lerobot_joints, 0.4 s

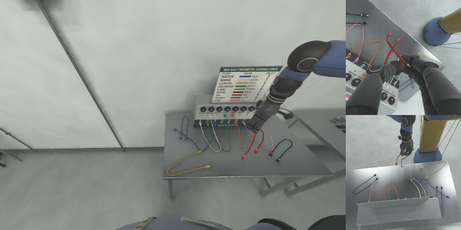R joints 136 70 -130 131 -84 13 23, 532 -447 1276, 0 -1 -100, -56 83 -1, 0, tips 0 -4 174, 15 3 178, -15 4 177. Torso joints 926. Base. Camera 138 -11 1747, 73 -1 -68, -1 -100 -1
{"j1.pos": 136.3, "j2.pos": 69.8, "j3.pos": -130.3, "j4.pos": 131.5, "j5.pos": -84.0, "j6.pos": 12.9, "j7.pos": 22.8, "grip.pos": 0, "thumb_x.pos": 0.0, "thumb_y.pos": -3.6, "thumb_z.pos": 174.1, "index_x.pos": 15.2, "index_y.pos": 3.3, "index_z.pos": 177.6, "middle_x.pos": -15.2, "middle_y.pos": 4.2, "middle_z.pos": 176.5, "t1.pos": 926.3, "forward.pos": 0.0, "left.pos": 0.0, "turn_left.pos": 0.0}

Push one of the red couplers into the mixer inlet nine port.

{"j1.pos": 136.3, "j2.pos": 69.8, "j3.pos": -130.3, "j4.pos": 131.5, "j5.pos": -84.0, "j6.pos": 12.9, "j7.pos": 22.8, "grip.pos": 0, "thumb_x.pos": 0.0, "thumb_y.pos": 17.6, "thumb_z.pos": 161.7, "index_x.pos": 15.2, "index_y.pos": -16.4, "index_z.pos": 167.3, "middle_x.pos": -15.2, "middle_y.pos": -13.7, "middle_z.pos": 167.7, "t1.pos": 926.3, "forward.pos": 0.0, "left.pos": 0.0, "turn_left.pos": 0.0}
